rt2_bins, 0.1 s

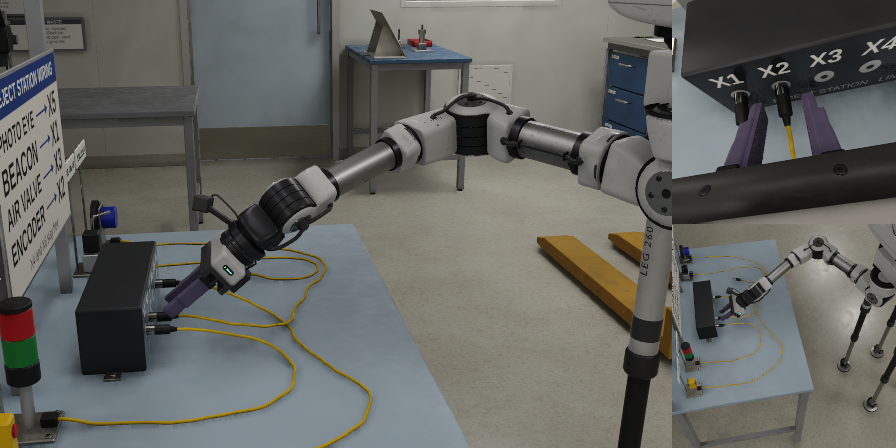R 885 -330 71, 74 -21 -64, -27 -96 0, 34. Base. Camera 1118 792 549, -39 -87 -30, -91 41 0

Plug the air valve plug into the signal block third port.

0 115 123 133 129 129 126 177 128 128 128
